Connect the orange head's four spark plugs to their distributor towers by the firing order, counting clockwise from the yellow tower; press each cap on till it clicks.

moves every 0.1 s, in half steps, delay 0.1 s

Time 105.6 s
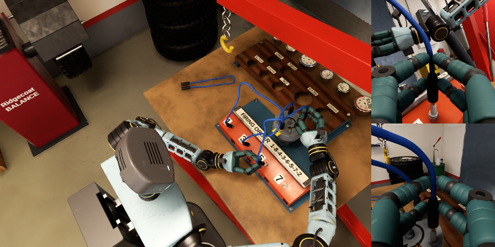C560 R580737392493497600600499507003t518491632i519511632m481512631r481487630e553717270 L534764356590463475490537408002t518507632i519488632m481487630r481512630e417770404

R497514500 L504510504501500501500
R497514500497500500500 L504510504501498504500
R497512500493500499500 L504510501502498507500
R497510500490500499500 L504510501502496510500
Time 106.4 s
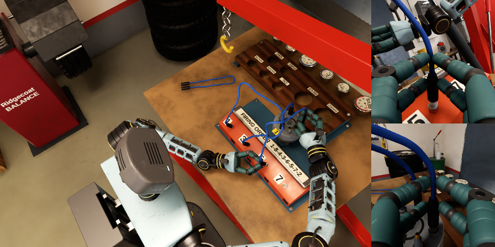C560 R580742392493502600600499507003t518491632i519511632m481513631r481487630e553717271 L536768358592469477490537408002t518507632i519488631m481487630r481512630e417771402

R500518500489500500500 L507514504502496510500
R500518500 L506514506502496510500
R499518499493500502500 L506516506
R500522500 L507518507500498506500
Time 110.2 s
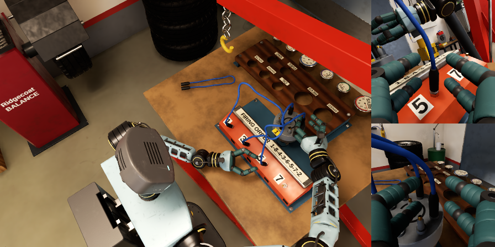C560 R580743386493510599600500507029t518477631i519523631m481523631r481477631e554713267 L530770360596479479488538408030t518523631i519477631m481477631r481523631e409772399

R476490410509502503500 L413506555503502531500e396448522
R464496404511500503500 L412502562505504538500e376464470
R457500403513498504500 L414496575508504544500e374494400
R449506403516498504500 L415496591511500549500e393498389
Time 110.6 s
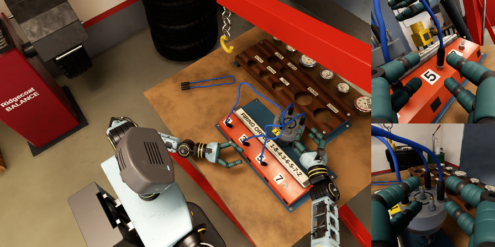C560 R576742371495505600600500505030t518477631i519523631m481523631r481477631e552714251 L517771369597497477480536409030t518523631i519477631m481477631r481523631e392765402

R445510405517498505500 L419502610514494558500e425486428
R440516409516500507500 L424502622515488562500e453470485
R439518413516498507500 L434498628514486563500e479466527
R438520418516498507500 L440494631514482561500e497470544
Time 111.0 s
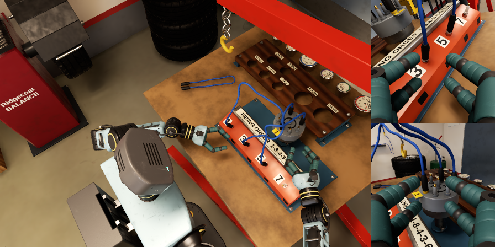C560 R567743355495496600600503505030t518477631i519523631m481523631r481477631e546718235 L503771387593530479469535412030t518523631i519477631m481477631r481523631e377762390

R436520419516498507500 L444490630512480559500e511468558
R435522423513498507500 L447490630512478559500e518460570
R436522425513498507500 L451490631511476558500
R436524428513498507500 L453490632510474556500
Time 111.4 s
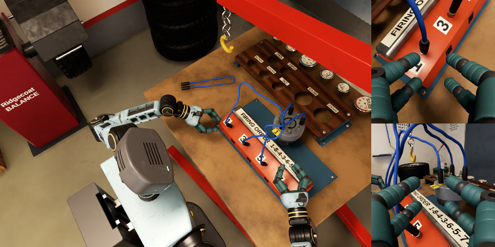C560 R556747341495488599600507506030t518477631i519523631m481523631r481477631e538720223 L494771409578562491466530411030t518523631i519477631m481477631r481523631e377756399

R438524429511498508500 L456492632507472556500
R438524432510498507500 L456494632505470555500
R439522436510498507500 L459496629502470552500
R444520440510500507500 L460500622501470548500
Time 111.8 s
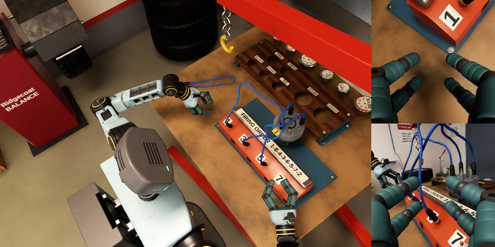C560 R546751329496481598599511507030t518477631i519523631m481523631r481477631e530720215 L486771431555584504471523407030t518523631i519477631m481477631r481523631e382743414

R447520443509500506500 L457504622497468547500
R447520443509500506500 L453510627495466545500
R445520442509500506500 L450516630492462545500
R445520444507502507500 L450526624488462544500
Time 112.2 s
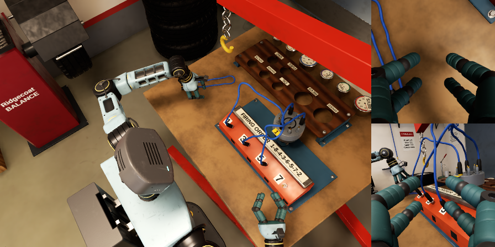C560 R537754320497476597599514506030t518477631i519523631m481523631r481477631e524718210 L479772453529595509484514402030t518523631i519477631m481477631r481523631e389728424

R450518449506504506500 L454538611484464540500
R457516456504502504500 L458548593482468533500
R467512465503502503500 L466552570485472524500
R477508478 L475550543490480516500
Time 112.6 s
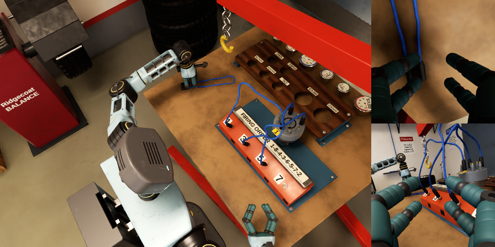C560 R529757311500473596598517505030t518477631i519523631m481523631r481477631e520716207 L470779472506600502503502400030t518523631i519477631m481477631r481523631e403736427

R487504488 L486542523
R493502493503500500500 L493528507
L499512501501498501500
hold
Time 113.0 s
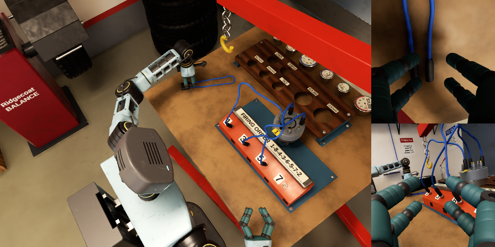C560 R527758309501472596598518504030t518477631i519523631m481523631r481477631e519715206 L467785476501600499509499400030t518523631i519477631m481477631r481523631e409738428

R499500499500500500500 L500500497
hold
L500510497
L500532497500502500500
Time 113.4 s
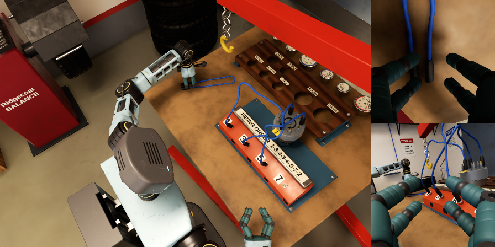C560 R527758309501472596598518504030t518477631i519523631m481523631r481477631e519716206 L467786476500600500510500401030t518523631i519477631m481477631r481523631e409738427

L501554496
L500560497
L500552497501502499500
L499534499
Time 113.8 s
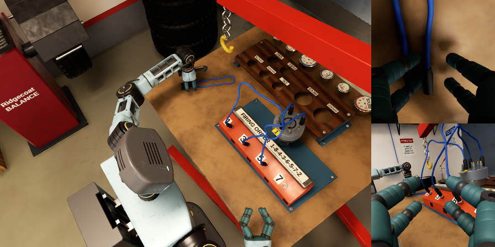C560 R527758309501472596598518504030t518477631i519523631m481523631r481477631e519716206 L468794476500600499509499400030t518523631i519477631m481477631r481523631e409740427

L499520499
hold
L499504499
hold
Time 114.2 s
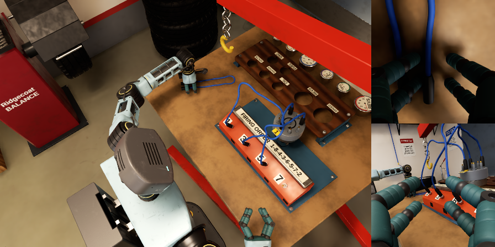C560 R527758309501472596598518504030t518477631i519523631m481523631r481477631e519716206 L468797476501600500508500400030t518523631i519477631m481477631r481523631e409741426

Lt500494500i500505500m500505500r500495500
hold
Lt500494500i500505500r500495500
Lt500494500i500505500m500506500r500495500
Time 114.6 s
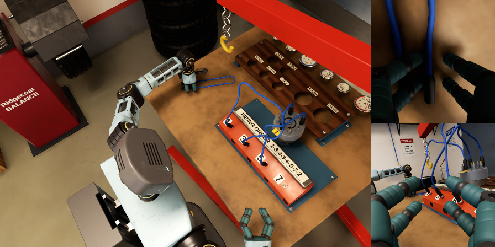C560 R527758309501472596598518504030t518477631i519523631m481523631r481477631e519716206 L468797476501600500508500400022t518519631i519480631m481479631r481520631e409741426

Lt500494500i500505500r500495500
Lt500494500i500505500m500506500r500495500
Lt500494500i500505500m500506500r500495500
Lt500494500i500505500m500506500r500495500
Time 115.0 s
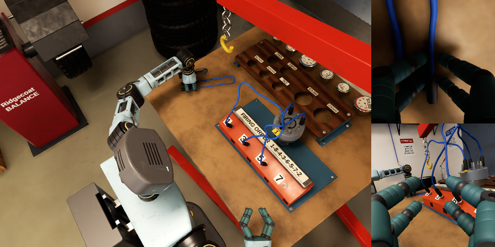C560 R527758309501472596598518504030t518477631i519523631m481523631r481477631e519716206 L468797476501600500508500400010t518512632i519486631m481482632r481515631e409741426

L500504497t500494500i500505500m500502500r500499500
Lt500494500i500506500m500502499
Lt500493499i500507499
Lt500494497i500508497m500508497r500493497
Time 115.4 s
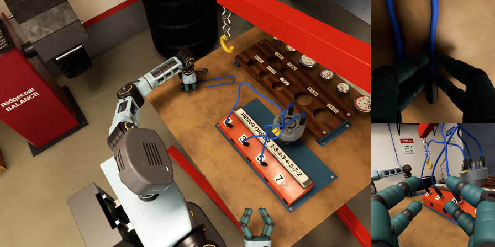C560 R527758309501472596598518504030t518477631i519523631m481523631r481477631e519716206 L468797476501600500508500400004t518508632i519488632m481483632r481514632e409741426

Lt500480489i500529484m500529486r500472486
Lt501469478i500544465m500544469r500457468
Lt501464472i500549455m500548459r500453458
hold
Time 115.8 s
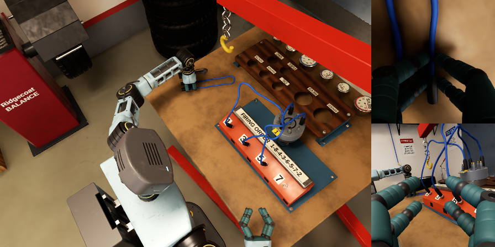C560 R527758309501472596598518504030t518477631i519523631m481523631r481477631e519716206 L468797476501600500508500400003t518507632i519488632m481486631r481512631e409741426

hold
L497486497
L496466496
L494436492497504500500e490486504
L488412483499510499500e483480506
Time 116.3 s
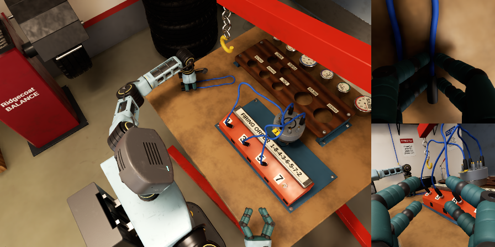C560 R527758309501472596598518504030t518477631i519523631m481523631r481477631e519716206 L468796476501600500508500400003t518507632i519488632m481486631r481511631e409741426

L484390471496516496500e472470506
L479380458494522494500
L476376447491528494500e455444506
L475378437490532493500e448434502
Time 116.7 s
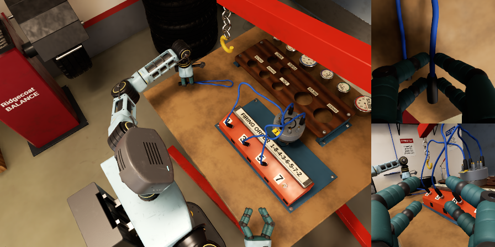C560 R527758309501472596598518504030t518477631i519523631m481523631r481477631e519716206 L466779472503600498501498400003t518507632i519488632m481486631r481511631e404736427

L473384427490536490500e446434498
L476388418488538489500e446436492
L477392411488538489500e453436491
R499500499 L481396407487540488500e454434487
